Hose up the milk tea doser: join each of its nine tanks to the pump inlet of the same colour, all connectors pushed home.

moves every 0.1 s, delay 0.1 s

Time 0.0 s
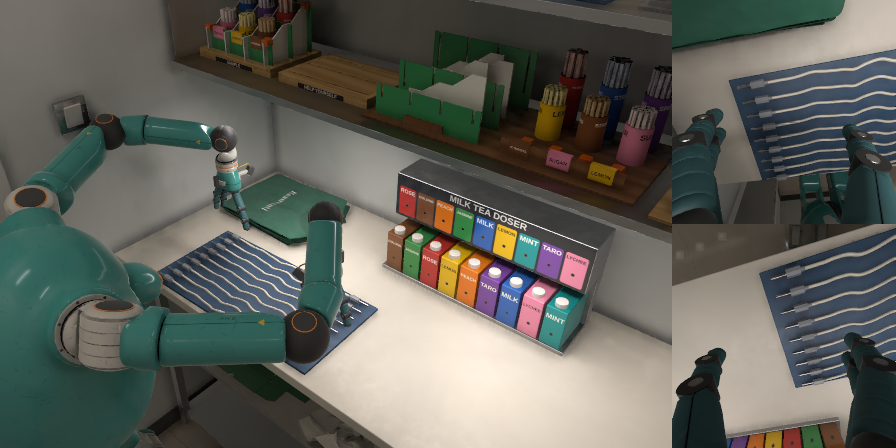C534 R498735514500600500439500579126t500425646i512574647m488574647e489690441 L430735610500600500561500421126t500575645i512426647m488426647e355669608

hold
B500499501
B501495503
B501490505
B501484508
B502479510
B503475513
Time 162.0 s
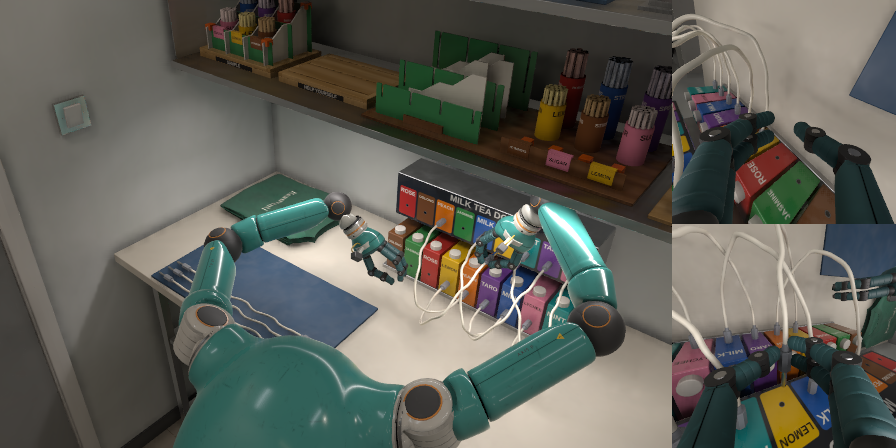C534 R593716531468589531426456551009t500488644i512512646m488514647e615684440 L541744550561574471433568529021t500520645i512482647m488482647e434719549

R506505508496500495500 L488485489499485510500
R507504509497500497500e493495513 L490488491498487508500
R506502509e495497509 L493491493499490506500
R505501506 L495494495499494504500
R504501504 L497495497499496503500
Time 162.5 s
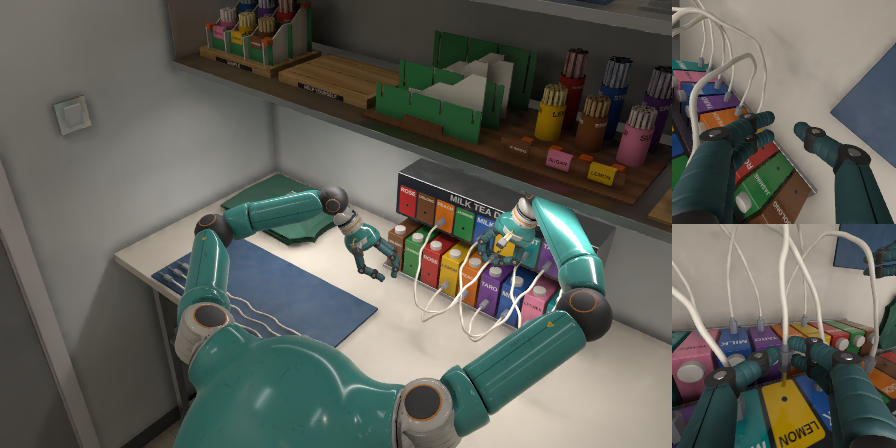C534 R597718535473593527424463553009t500488644i512512646m488514647e612683447 L535738545555582484419557511021t500520645i512482647m488482647e430708549

R502500503 L498498498
L499499499
L500500500500500500500
hold
hold
hold
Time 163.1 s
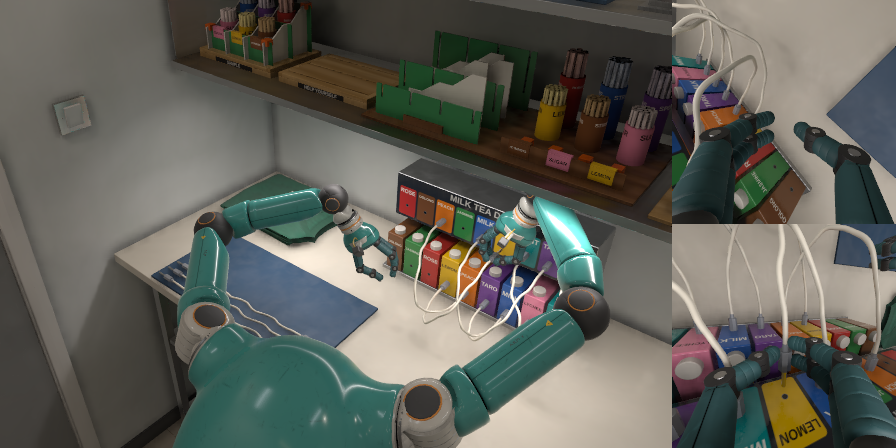C534 R597718536473593527424463553009t500488644i512512646m488514647e612683448 L534737545554583485417555508021t500520645i512482647m488482647e430707549

R502499502500501500500t500517492i500487495m500484494
R504498505t500522488i500483492m500480491
R504498506501501499500t500522488
R503499506t500522488i500483492m500480491
R503499505
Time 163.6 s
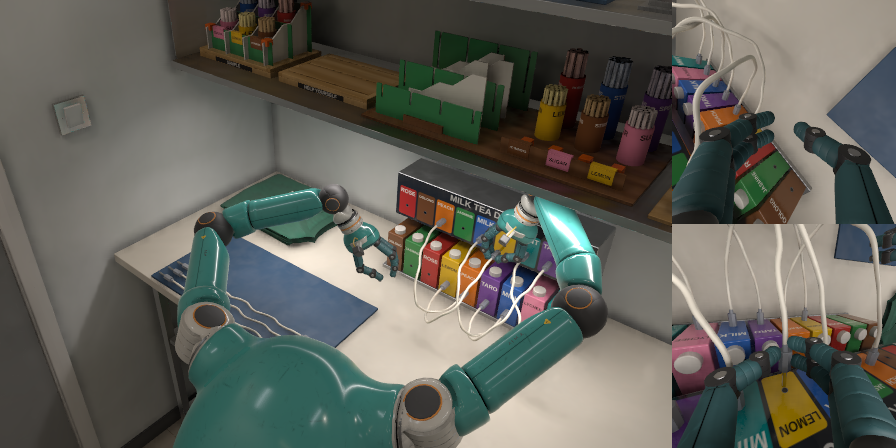C534 R599718538474593528424463554007t500489644i512512646m488514647e611683449 L534737545554583485417555508021t500520645i512482647m488482647e430707549

R504500504
R504500504
R503500503
hold
R501500501
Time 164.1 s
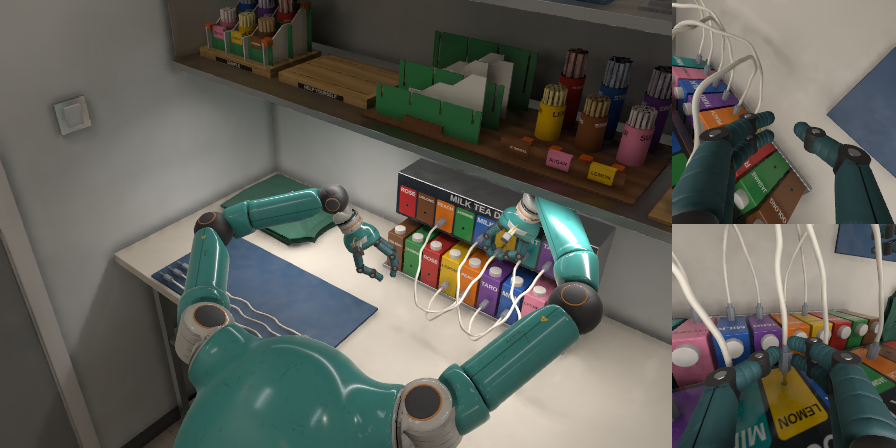C534 R601717540474593528424463554007t500489644i512512646m488514647e610683452 L534737545554583485417555508021t500520645i512482647m488482647e430707549

hold
R500500500
R500500500t500525485i500480490m500477489
R504500505t500528483i500478489m500475487
R508500509m500474487
R511501510500501500500i500477489
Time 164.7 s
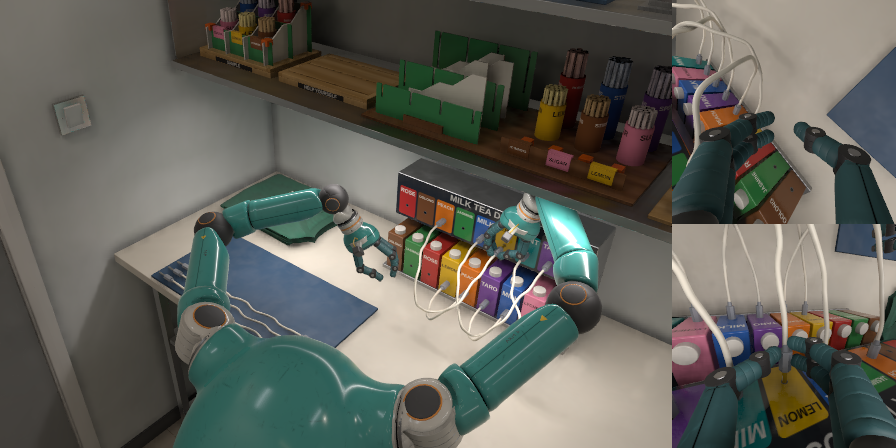C534 R601717541474593528424463554007t500489644i512512646m488514646e609683453 L534737545554583485417555508021t500520645i512482647m488482647e430707549

R512502511501502500500t500531479i500474486m500471484
R513502512t500535476i500471484m500468482
R514502513501501499500t500537472i500468481m500465479 L501500501
R511502510
R508501507
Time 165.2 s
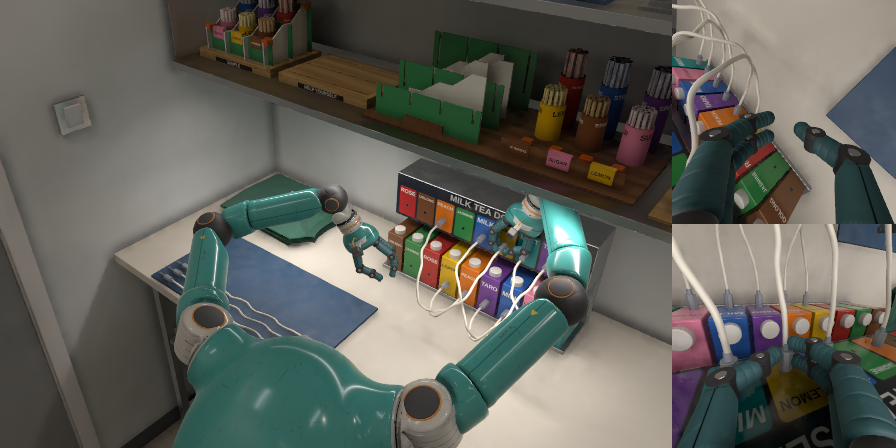C534 R605718545474593527424463554006t500490643i512512646m488514646e606685459 L534737544554583485417555508021t500520645i512482647m488482647e430707549

R505501503
R501499500501501500500
R500499500500500500500
hold
hold
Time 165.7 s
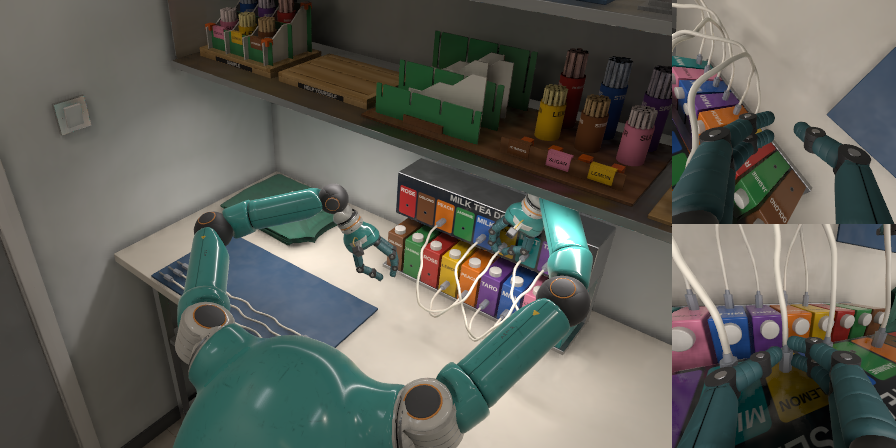C534 R605718545474593528424463554006t500490643i512512646m488514646e607684458 L534737545554583485417555508021t500520645i512482647m488482647e430707549

R500500500t500536473i500469481m500465480
R500500499500500500500t500528482i500476487m500473486
Rt500508496i500493497m500490496
R499500499t500493502i500505501m500502500
Rt500491503i500506501m500504500
